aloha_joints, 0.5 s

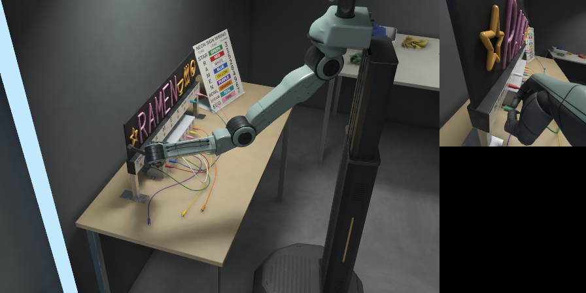R joints -25 46 45 -45 -98 134, 761 126 1006, 42 -13 -90, -24 -97 3, 0, tips 23 42 129, 25 66 131, 8 54 78, -14 51 69. Torso joints 774. Base. Camera 230 1709 2305, 11 -80 -59, -99 -14 0
[-0.438, 0.805, 0.778, -0.790, -1.703, 2.339, 0.00, 0.023, 0.042, 0.129, 0.025, 0.066, 0.131, 0.008, 0.054, 0.078, -0.014, 0.051, 0.069, 0.774, 0.000, 0.000, 0.000]

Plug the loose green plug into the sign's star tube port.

[-0.431, 0.831, 0.727, -0.788, -1.681, 2.351, 0.00, 0.024, 0.046, 0.127, 0.026, 0.062, 0.129, 0.008, 0.053, 0.079, -0.014, 0.051, 0.069, 0.774, 0.000, 0.000, 0.000]
